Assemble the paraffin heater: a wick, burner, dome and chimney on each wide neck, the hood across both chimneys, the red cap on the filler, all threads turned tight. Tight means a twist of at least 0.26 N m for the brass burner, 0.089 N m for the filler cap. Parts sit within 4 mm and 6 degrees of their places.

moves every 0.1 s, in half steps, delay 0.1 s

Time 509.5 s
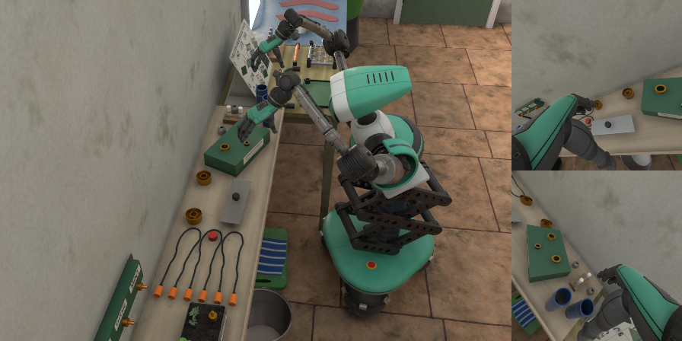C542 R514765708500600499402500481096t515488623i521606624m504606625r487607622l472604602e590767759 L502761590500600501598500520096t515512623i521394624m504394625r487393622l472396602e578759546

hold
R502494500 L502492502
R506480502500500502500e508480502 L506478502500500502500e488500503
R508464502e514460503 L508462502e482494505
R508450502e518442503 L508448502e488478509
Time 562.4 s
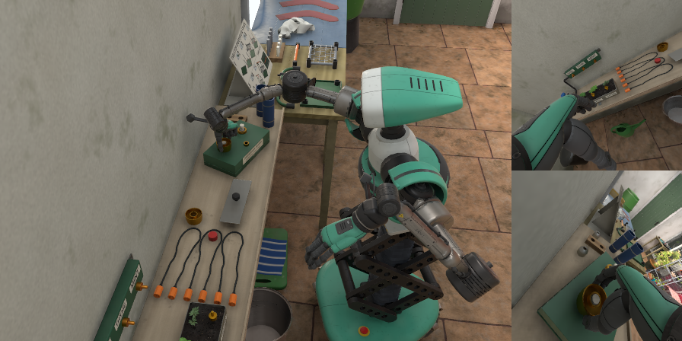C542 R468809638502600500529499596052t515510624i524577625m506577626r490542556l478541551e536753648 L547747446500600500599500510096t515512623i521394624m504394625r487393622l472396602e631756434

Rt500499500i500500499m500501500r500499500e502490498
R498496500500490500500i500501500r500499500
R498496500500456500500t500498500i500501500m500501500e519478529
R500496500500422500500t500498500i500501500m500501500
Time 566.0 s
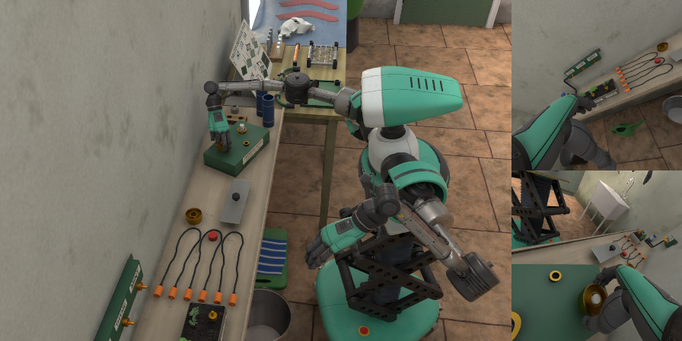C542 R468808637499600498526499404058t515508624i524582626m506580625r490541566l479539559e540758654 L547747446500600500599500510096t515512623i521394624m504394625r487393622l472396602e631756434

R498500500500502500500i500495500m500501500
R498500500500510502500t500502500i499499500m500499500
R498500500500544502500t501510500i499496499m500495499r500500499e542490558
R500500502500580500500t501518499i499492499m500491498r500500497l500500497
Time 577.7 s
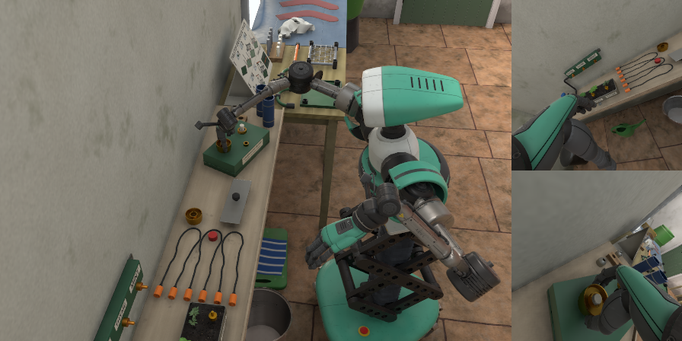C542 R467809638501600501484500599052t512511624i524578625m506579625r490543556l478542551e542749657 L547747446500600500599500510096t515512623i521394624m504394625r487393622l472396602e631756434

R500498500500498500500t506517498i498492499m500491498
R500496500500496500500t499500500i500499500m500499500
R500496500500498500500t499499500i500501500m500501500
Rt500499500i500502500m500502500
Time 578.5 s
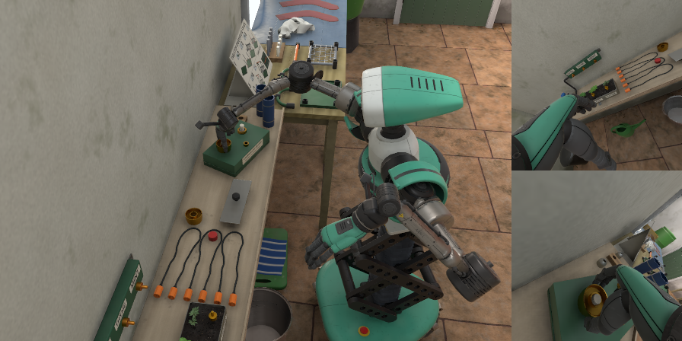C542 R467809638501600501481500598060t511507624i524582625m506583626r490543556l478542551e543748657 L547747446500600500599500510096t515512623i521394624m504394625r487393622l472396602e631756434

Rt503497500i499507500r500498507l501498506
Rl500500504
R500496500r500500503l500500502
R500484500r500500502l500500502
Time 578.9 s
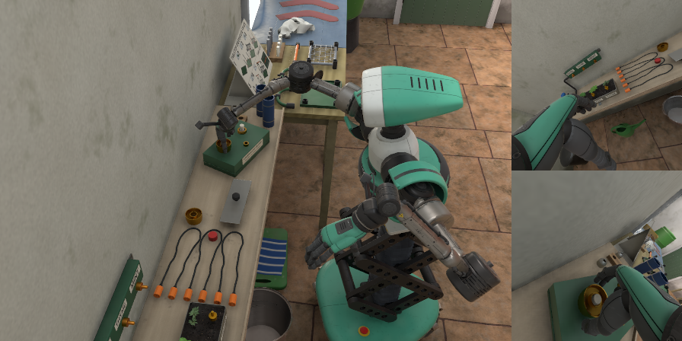C542 R467809638501600501481500598071t514503624i524590626m507590626r490541563l478540557e543748657 L547747446500600500599500510096t515512623i521394624m504394625r487393622l472396602e631756434

R499472496500496500500r500500502
R499462484500484500500
R497460468500472500500r500500502l501500501e506474501
R496468454500466500500r500499501e501478496
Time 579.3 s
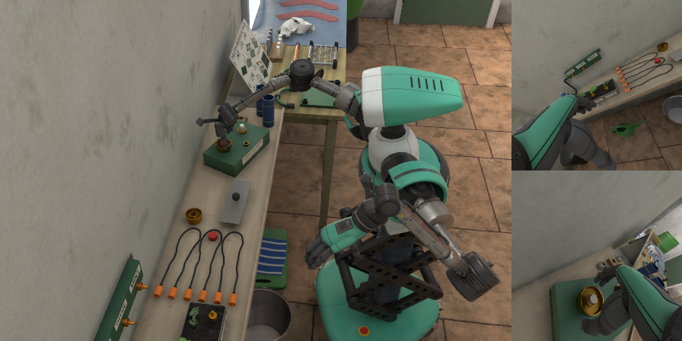C542 R466803636501600500474500596071t515503624i524590626m507590626r490541565l478540558e543747658 L547747446500600500599500510096t515512623i521394624m504394625r487393622l472396602e631756434

R495480444500464500500l500500501
R492488440500462500500l500499501
R492492440500462500500
R492494440498462500500
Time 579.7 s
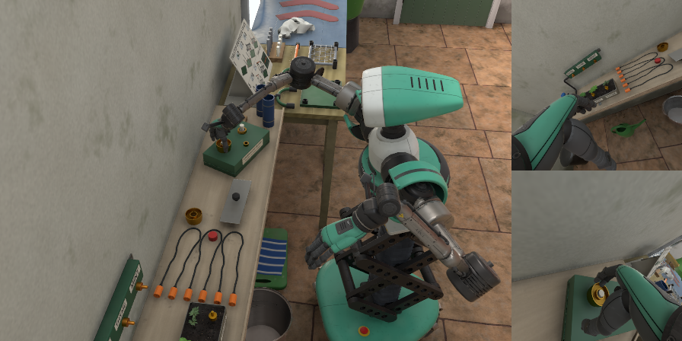C542 R465798622501600501445499584071t515503624i524590626m507590626r490540566l479539559e543743656 L547747446500600500599500510096t515512623i521394624m504394625r487393622l472396602e631756434

R492498440498462500500
R490498441500462500500e491494485
R490500441500462500500e494492487
R490500439498464500500
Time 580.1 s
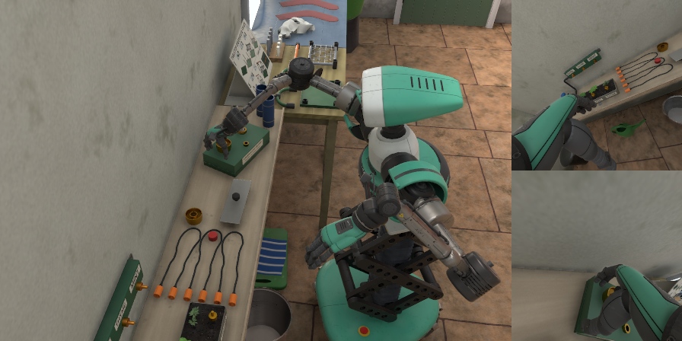C542 R463798609501600501424500565071t515503624i524590626m507590626r490540566l479539559e541742653 L547747446500600500599500510096t515512623i521394624m504394625r487393622l472396602e631756434

R490502441498464500500
R488502441498462500500
R488504441500462500500
R488506441500462500500
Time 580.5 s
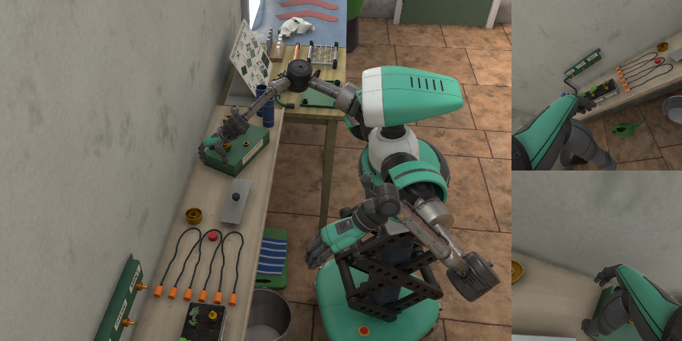C542 R460799596501600501409500541071t515503624i524590626m507590626r490540566l479539559e539743650 L547747446500600500599500510096t515512623i521394624m504394625r487393622l472396602e631756434

R488508441498462500500e489504482
R487508443498462500500e491500481
R485510444498464502500
R484510442498464502500
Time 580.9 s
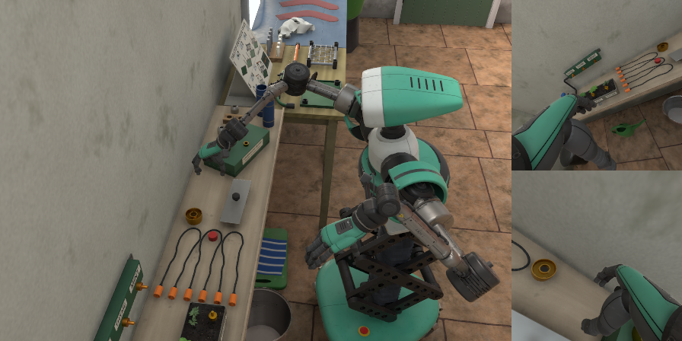C542 R457800585500600501401500517071t515503624i524590626m507590626r490540566l479539559e537744646 L547747446500600500599500510096t515512623i521394624m504394625r487393622l472396602e631756434

R485514444500462500500
R481514444500462500500
R481518446498462500500
R479518447498462500500
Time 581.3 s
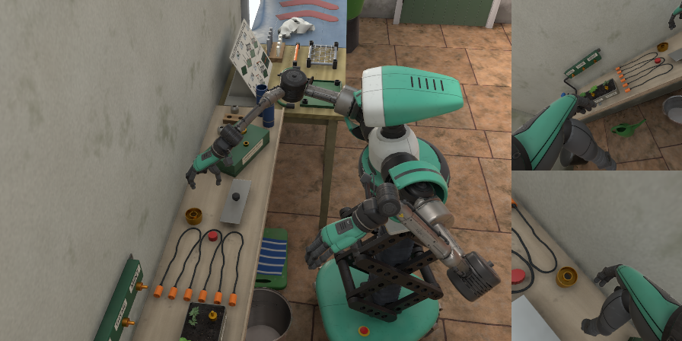C542 R453803573500600501401500489071t515503624i524590626m507590626r490540566l479539559e534747640 L547747446500600500599500510096t515512623i521394624m504394625r487393622l472396602e631756434

R477520449498464500500
R474524452498464500500
R470528456498462500500
R468532465500464500500
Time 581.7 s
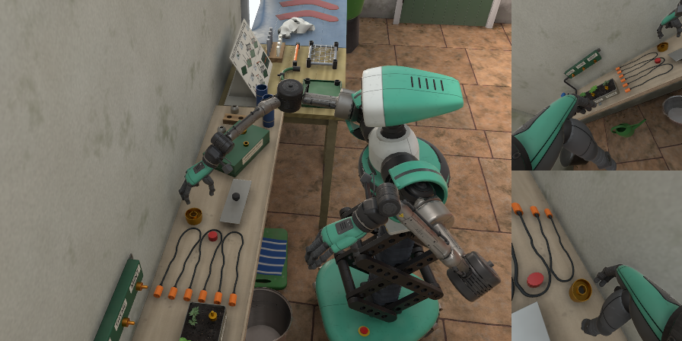C542 R448808562500600500408500462071t515503624i524590626m507590626r490540566l479539559e531752632 L547747446500600500599500510096t515512623i521394624m504394625r487393622l472396602e631756434

R469532473500468500500
R477524484500476502500
R485514494500484502500
R494506499
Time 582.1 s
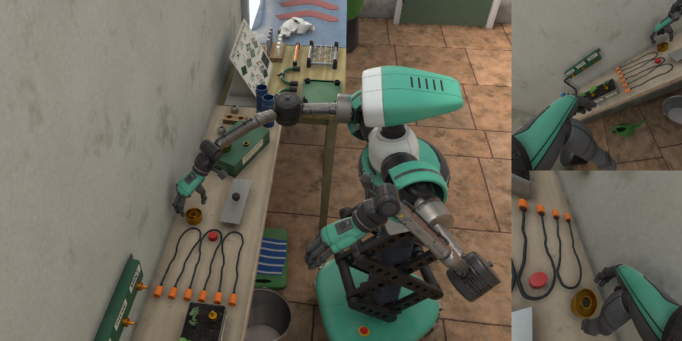C542 R442814557500600500418501443071t515503624i524590626m507590626r490540566l479539559e529760622 L547747445500600500599500510096t515512623i521394624m504394625r487393622l472396602e631756434

hold
hold
hold
hold
R500510500
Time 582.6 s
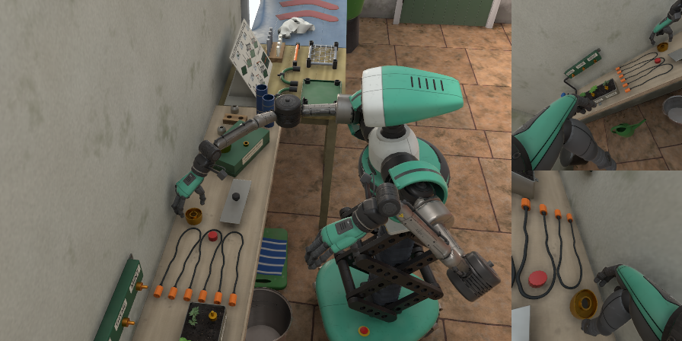C542 R442815557500600500419500442071t515503624i524590626m507590626r490540566l479539559e529761621 L547747446500600500599500510096t515512623i521394624m504394625r487393622l472396602e631756434

R502522500
R504534499e500510500
R502538500e502510500
R500530500
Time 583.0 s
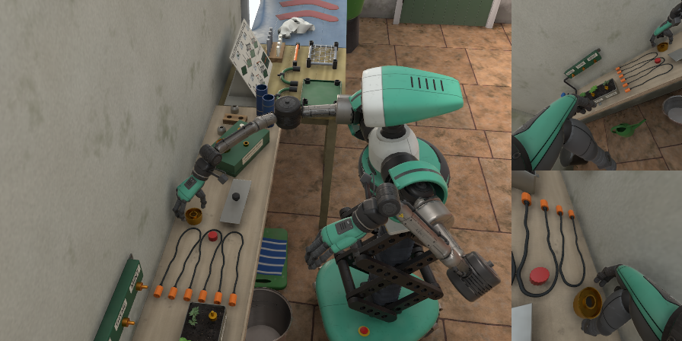C542 R442820557500600500419500442071t515503624i524590626m507590626r490540566l479539559e529762620 L547747446500600500599500510096t515512623i521394624m504394625r487393622l472396602e631756434

R500520502
hold
hold
R500498500
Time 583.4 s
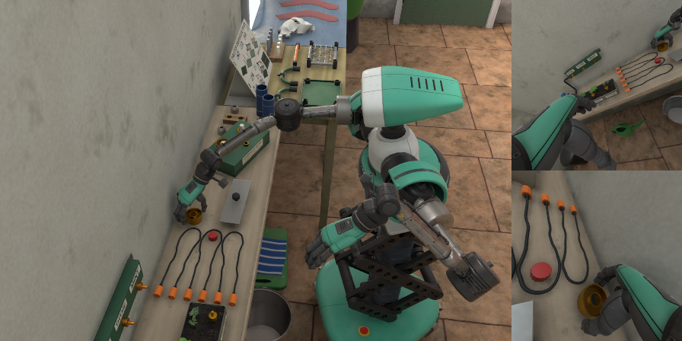C542 R442824557500600500419500442071t515503624i524590626m507590626r490540566l479539559e529764620 L547747446500600500599500510096t515512623i521394624m504394625r487393622l472396602e631756434

hold
Rt500505501i500498500m500497500
R500500500498498500500t500507501i500496500m500495500
Rt500506500i500496500
R500498500500498500500t500498500i500496500m500495500
Ri500495500m500495500
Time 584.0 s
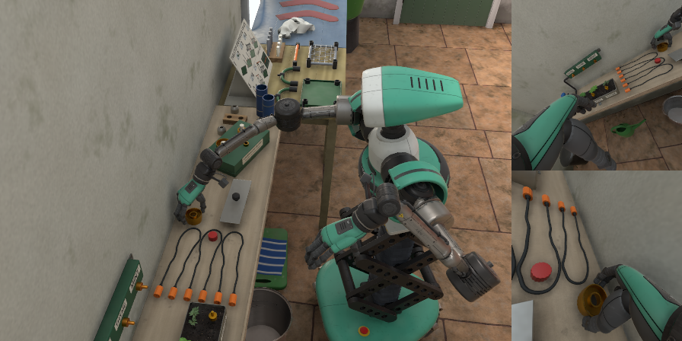C542 R442824557500600500419500441063t515508625i523587625m506586626r490540566l479539559e529765620 L547747446500600500599500510096t515512623i521394624m504394625r487393622l472396602e631756434

R502500500500498500500i500495500m500494500
R500500500500498500500i500495500m500494500
R500500500500496500500i500495500m500499500
Rt500499500i500495500
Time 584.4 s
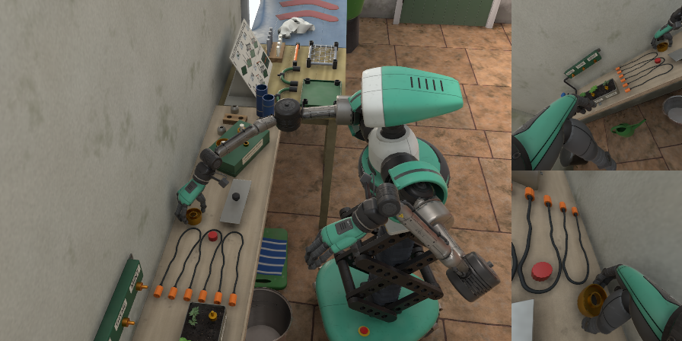C542 R442824557500600500420500440060t515505625i523581625m506580626r490540566l479539559e529765620 L547747446500600500599500510096t515512623i521394624m504394625r487393622l472396602e631756434

Ri500495500
Rt501500500i500499500m500498499
Rt501507500i500498500m500495499r500500499l500500499
Rt501516499i499494499m500491498r500500497l501501498
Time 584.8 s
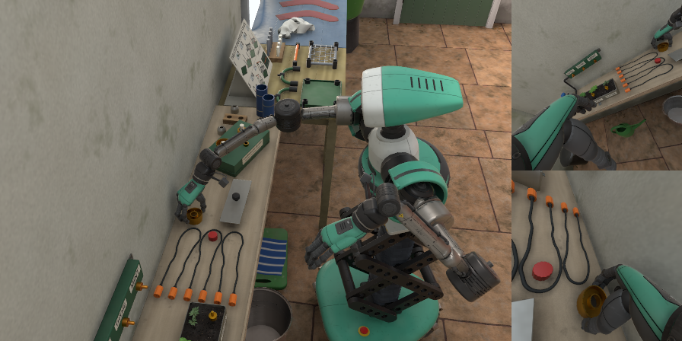C542 R442824556500600500421500439059t515504625i524576626m506580626r490540566l479539559e529765620 L547747446500600500599500510096t515512623i521394624m504394625r487393622l472396602e631756434

Rt501523498i499490498m500490497l501501497
Rt501521498i499490498r500500497
R500498500500498500500t501522498i499487498m499487498r500500497l500500498
Rm499488498r500500497l500500498
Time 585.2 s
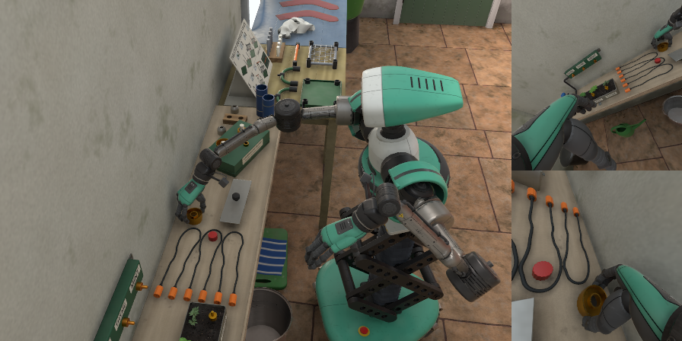C542 R442824557500600500421500439053t515508625i523576625m507576625r490540563l479540556e529765620 L547747446500600500599500510096t515512623i521394624m504394625r487393622l472396602e631756434

Rr500500497l500500498
Rt501523498r500500497l500501498
hold
R500498502m500489497r500501498l500501498
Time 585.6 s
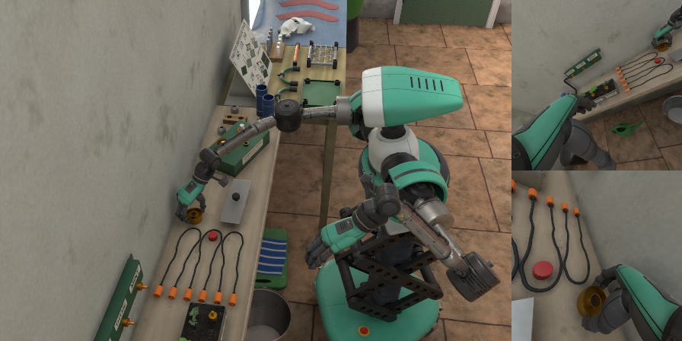C542 R442824557500600500421500438053t515507625i523575625m506576625r490540559l479540554e529765620 L547747446500600500599500510096t515512623i521394624m504394625r487393622l472396602e631756434

R500486502
R502468500
R504440499r499501499l500501498
R508416499
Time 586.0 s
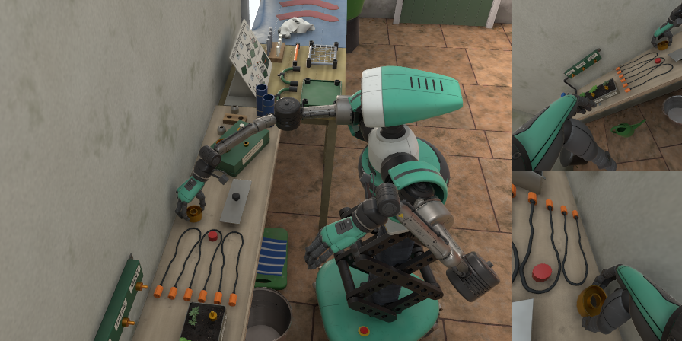C542 R442820557500600500421500438053t515507625i523575625m506575625r491541558l478541552e529764620 L547747446500600500599500510096t515512623i521394624m504394625r487393622l472396602e631756434

R516402497e501448518
R524402498t500523497r500501499
R532416497
R534438494
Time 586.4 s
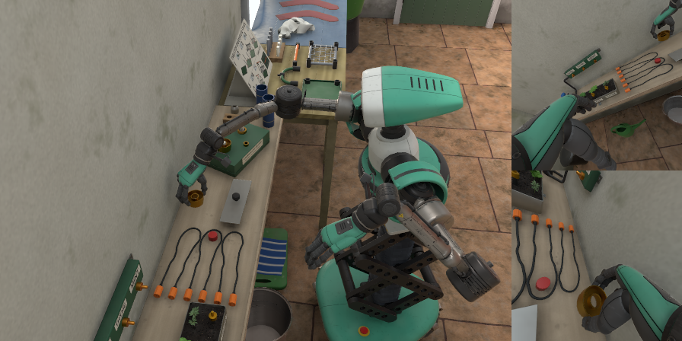C542 R446800556499600500421499438053t515507625i523575625m506576625r490542556l478542551e529754625 L547747446500600500599500510096t515512623i521394624m504394625r487393622l472396602e631756434

R530464495
R522484498
R514494498
hold
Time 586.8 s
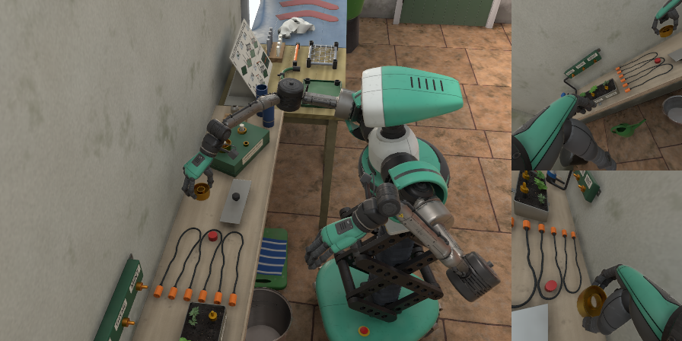C542 R452793555500600500421500438053t514507624i524575625m506576625r490542556l478542551e531749630 L547747446500600500599500510096t515512623i521394624m504394625r487393622l472396602e631756434

hold
hold
B499497496
Rt502523498i499489498r500501500 B498487485
B495473469
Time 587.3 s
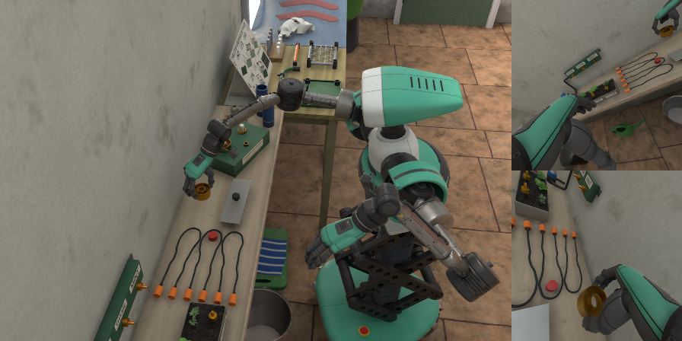C542 R452793556500600500421500439053t514507624i524575625m506576625r490542556l478542551e531749630 L547747446500600500600500510096t515512623i521394624m504394625r487393622l472396602e631756434

B492462455
B490455447
B490453445
B490456448
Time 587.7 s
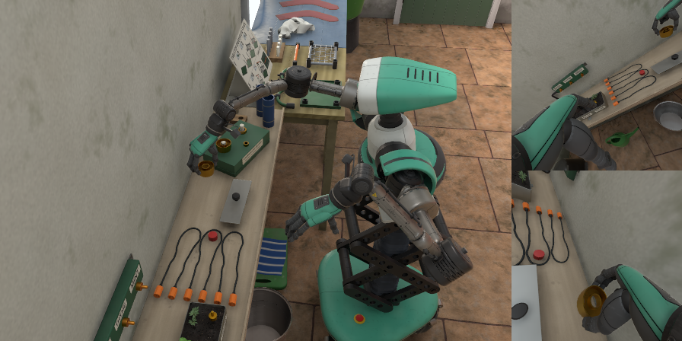C542 R454793592500600500414500449053t514507624i524575625m506576625r490543556l478542551e542749656 L535747471500600500600500498096t515512623i521394624m504394625r487393622l472396602e617756449

B492465457
B495477472
B498490488
R498500490
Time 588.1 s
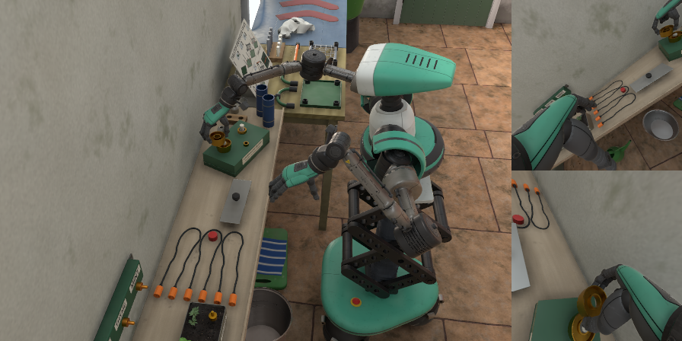C542 R462793630500600499408499460053t514507624i524575625m506575625r490543556l478542551e557749682 L527746500500600500599500485096t515512623i521394624m504394625r487393622l472396602e605756467

hold
hold
hold
hold
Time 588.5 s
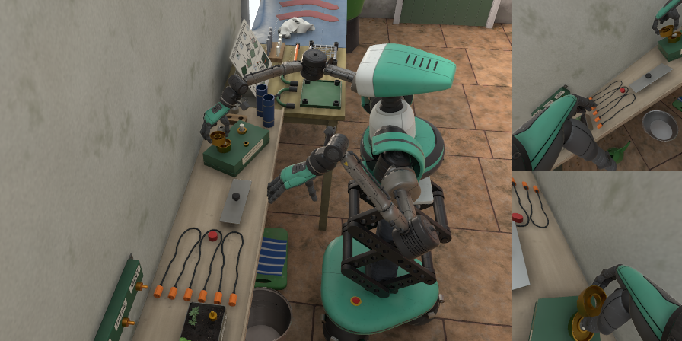C542 R462793629500600500408500460053t514507624i524575625m506576625r490543556l478542551e557749682 L526747499500600501599500485096t515512623i521394624m504394625r487393622l472396602e605756467

hold
hold
hold
hold
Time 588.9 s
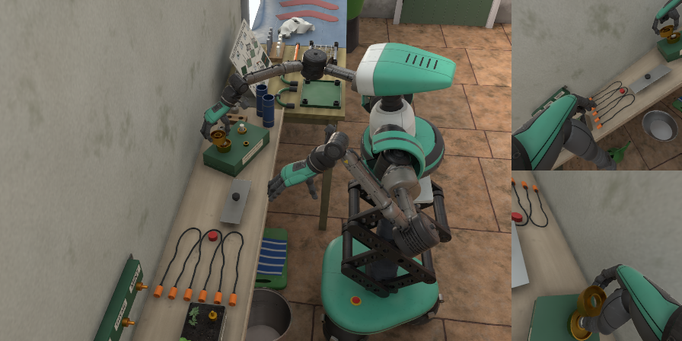C542 R462793630500600500408500460053t514507624i524575625m506575625r490543556l478542551e557749682 L526747500500600500599500485096t515512623i521394624m504394625r487393622l472396602e605756467

R507498510
R513498520
R523496538500502500500t503524498
R535496554
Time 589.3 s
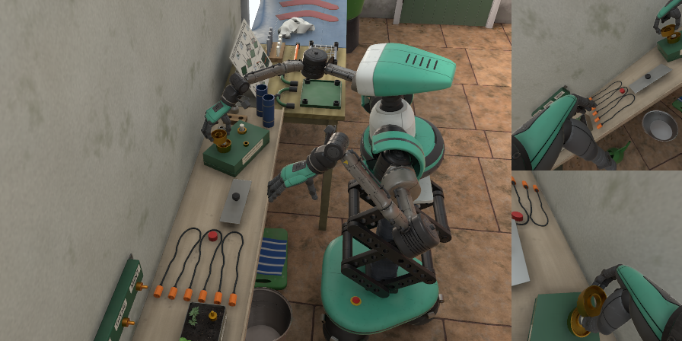C542 R463793632500600500408500460053t514507624i524575625m506575625r490543556l478542551e558749684 L526747500500600500599500485096t515512623i521394624m504394625r487393622l472396602e605756467

R545494570500502500500
R550494578e555498569
R555498583499502498500e561498567
R554502581e563504562
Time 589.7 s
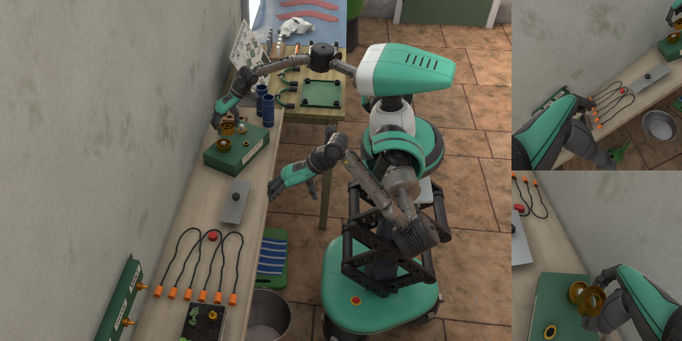C542 R474792648499600500408499462053t516507625i524575625m506575625r490543556l478542551e571749701 L526747500500600500599500485096t515512623i521394624m504394625r487393622l472396602e605756467

R549512575499502498500e559510553
R542522564502502499500e552514542
R528532542t500523498e534514526
R514538522e516510512
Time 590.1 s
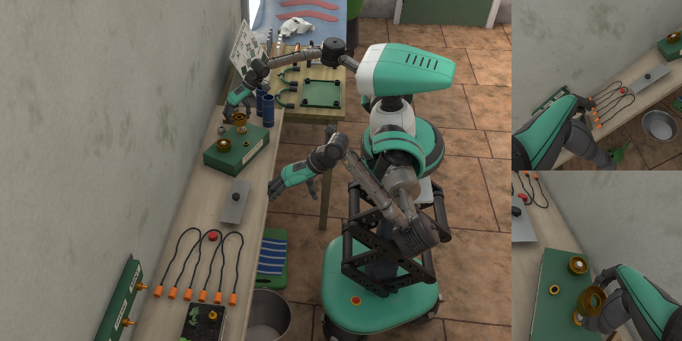C542 R483795662499600500407499463053t516507625i524575625m506575625r490543556l478542551e580751710 L526747500500600500599500485096t515512623i521394624m504394625r487393622l472396602e605756467

R506532508499500498500e507512506
R501518502e501508502
R502510499
hold
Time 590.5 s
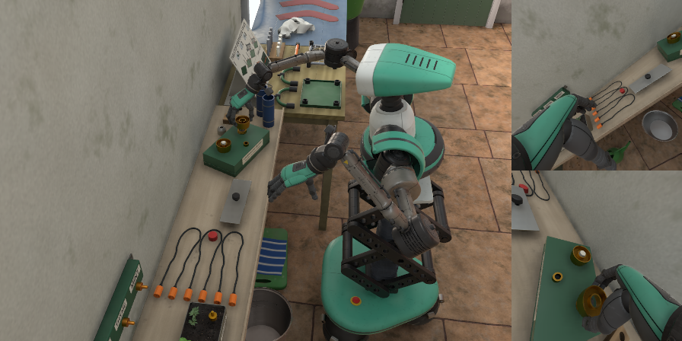C542 R485802665500600500407500463053t515507624i524575625m506575625r490543556l478542551e583754711 L526747500500600500599500485096t515512623i521394624m504394625r487393622l472396602e604756467

R500498500
hold
hold
R497504499
R495506498501498502500
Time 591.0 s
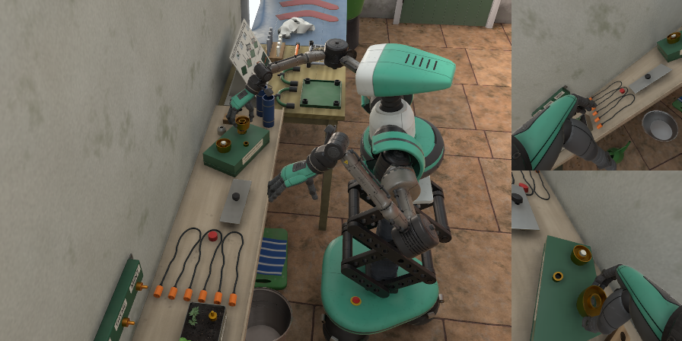C542 R484802665500600500407500463053t515507624i524575625m506575625r490543556l478542551e582754711 L526747500500600500599500485096t515512623i521394624m504394625r487393622l472396602e604756467

R495506498501480502500
R499502498501460502500
R502502499500452500500
R502502499500452500500
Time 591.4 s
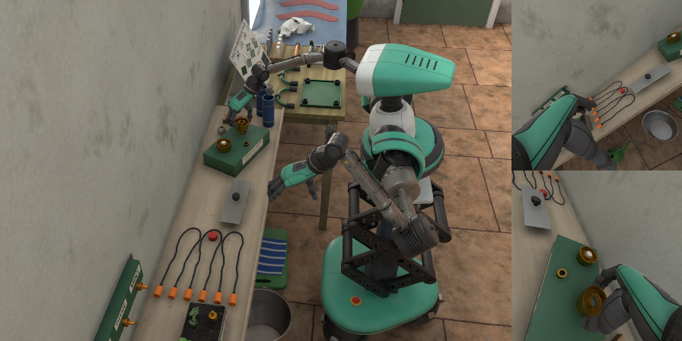C542 R484803664499600500418499442053t515507624i524575625m506575625r490543556l478542551e581756710 L526747500500600500599500485096t515512623i521394624m504394625r487393622l472396602e604756467

R502502499500450500500
R502500499500450500500
R502500499500448500500e472506477
R502502499500444500500
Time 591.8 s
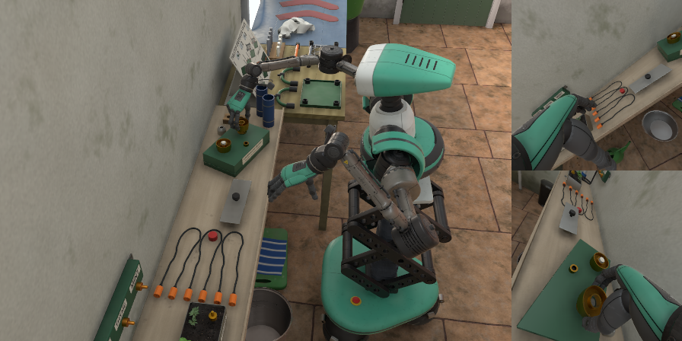C542 R484804664499600500441499419053t515507624i524575625m506575625r490543556l478542551e577759708 L526747500500600500599500485096t515512623i521394624m504394625r487393622l472396602e604756467

R502502499500444500500
R504504500500444500500
R503502501500444500500
R503502501500444500500
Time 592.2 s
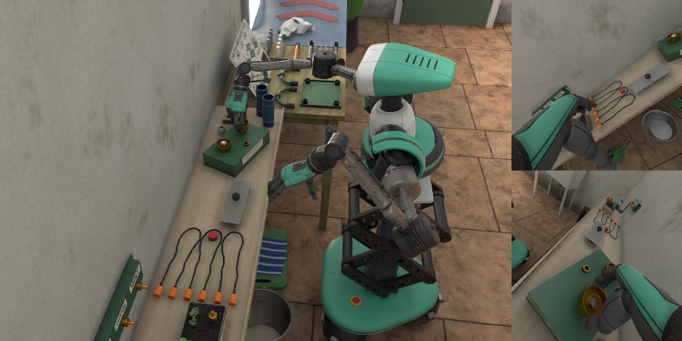C542 R485805664499600499479499402053t515507624i524575625m506575625r490543556l478542551e570761701 L526747500500600500599500485096t515512623i521394624m504394625r487393622l472396602e605756467

R501502502502444499500t502524498m500488496
R501502502502448499500
R502500499500468500500
hold
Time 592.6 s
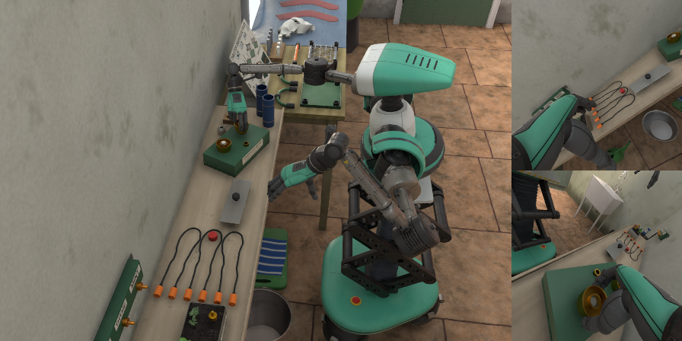C542 R485805664499600498517499402053t515507625i524575625m506575625r490543556l478542551e560761689 L526747500500600500599500485096t515512623i521394624m504394625r487393622l472396602e605756467

R501498502502498499500
hold
hold
hold
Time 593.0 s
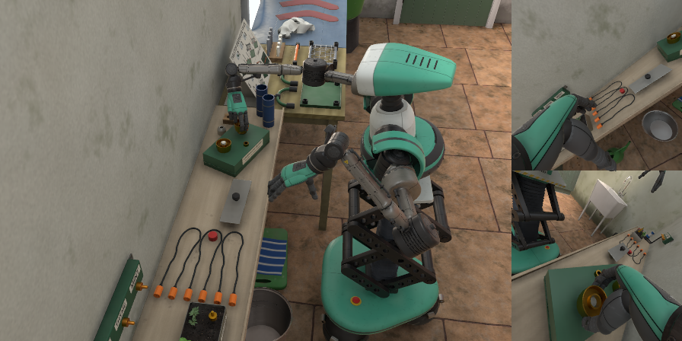C542 R485805664499600499520499402053t515507625i524575625m506575625r490543556l478542551e559761686 L526747500500600500599500485096t515512623i521394624m504394625r487393622l472396602e605756467

R500502500
R500506500
R500508500
R502508499
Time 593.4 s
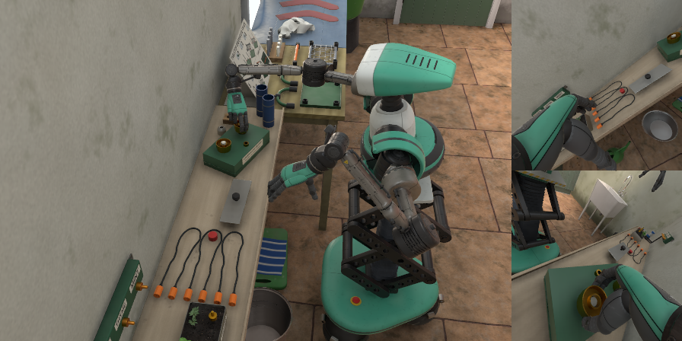C542 R485806664499600499520499402053t515507625i524575625m506575625r490543556l478542551e559761686 L526747500500600500599500485096t515512623i521394624m504394625r487393622l472396602e605756467

R502508499
R500508500
R500498500
hold
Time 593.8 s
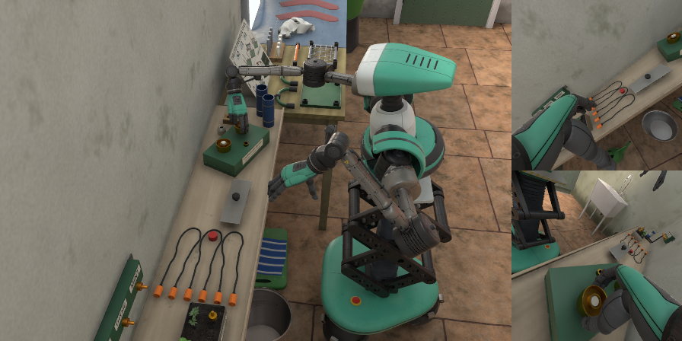C542 R485808664499600499520499402053t516507625i524575625m506575625r490543556l478542551e559762687 L526747500500600500599500485096t515512623i521394624m504394625r487393622l472396602e605756467

Rt500524498m500489497
hold
hold
hold
R496500502500542500500
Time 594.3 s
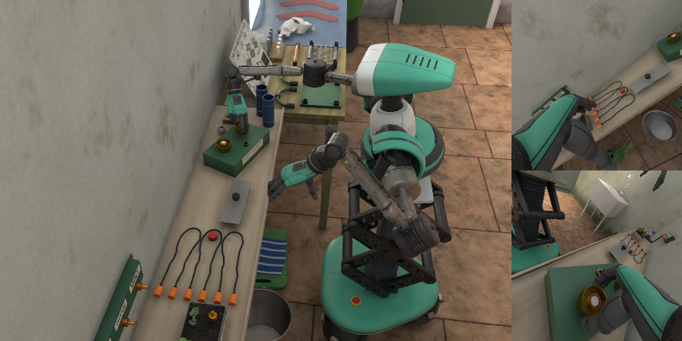C542 R485807664499600499520499402053t515507625i524575625m507575625r490543556l478542551e559762687 L526747500500600500599500485096t515512623i521394624m504394625r487393622l472396602e605756467

R496502500501582502500
R496500502499598503500e580504596
R497502503499600503500
R496502502498600501500
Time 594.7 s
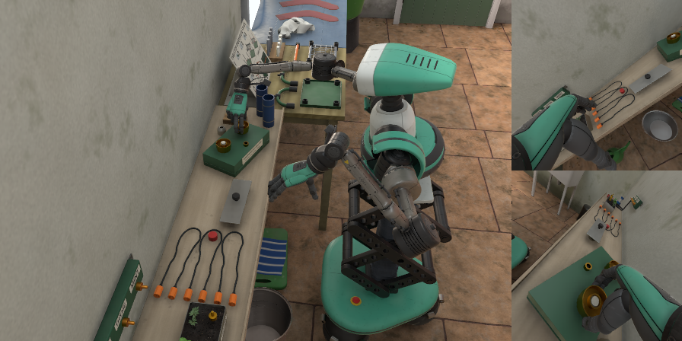C542 R484807664499600500464500407053t514507625i524575625m507575625r490543556l478542551e570763701 L526747500500600500599500485096t515512623i521394624m504394625r487393622l472396602e605756467

R497502503498598501500
R497502503501594502500e539472529
R499502503501592502500
R500502504498592501500
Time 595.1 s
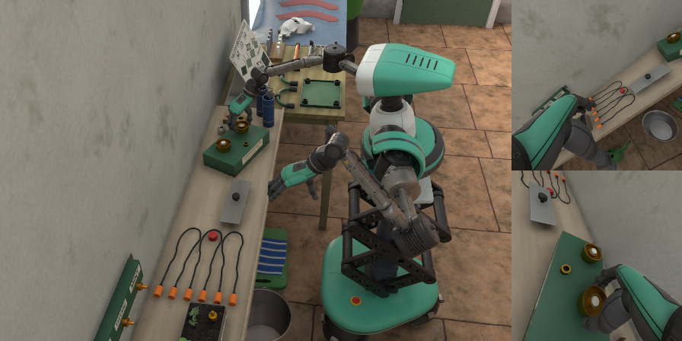C542 R484808665499600501412500453053t514507625i524575625m507576625r490543556l478542551e581759710 L526747500500600500599500485096t515512623i521394624m504394625r487393622l472396602e604756467

R500502504498594501500t504524497
R500502504500596500500
R501502506502598499500e460486470
R502502505502600499500
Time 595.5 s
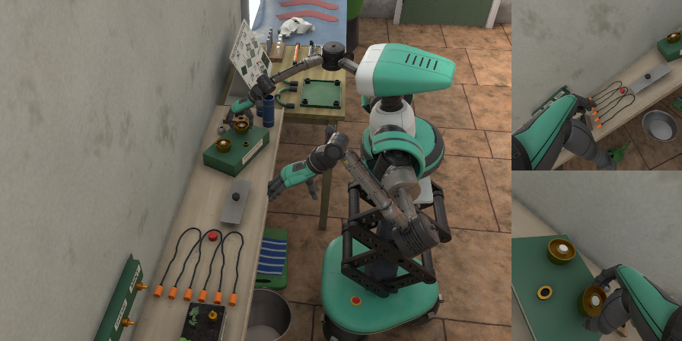C542 R484808665499600501402499520053t514508624i524575625m507576625r490543556l478542551e580756710 L526747500500600500599500485096t515512623i521394624m504394625r487393622l472396602e604756467

R502502505502600499500
R502502504500600500500e440496439
R503502503500600500500
R503502503502600499500
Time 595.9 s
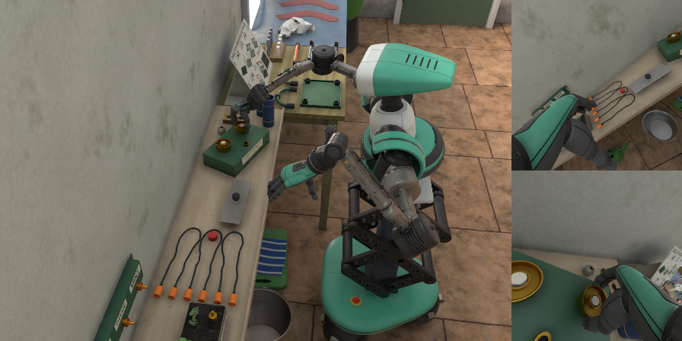C542 R484808666500600500449500586053t515508624i524575625m507576625r490543556l478542551e565754696 L526747500500600500599500485096t515512623i521394624m504394625r487393622l472396602e605756467

R503502503502600499500e445510422
R505504502502598499500e453492420
R505504502502596499500e460476415
R504502500500570500500e473478435
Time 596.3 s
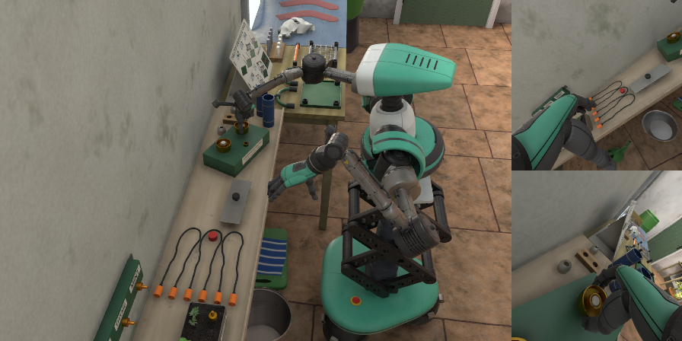C542 R485808667501600501510499599053t515507624i524575625m507576625r490543556l478542551e557755684 L526747500500600500599500485096t515512623i521394624m504394625r487393622l472396602e605756467

R503502501500532500500
hold
hold
R500500500t501521498i498490498m499489497
R500500500500496500500t500510500i499495499m500495499e500490500
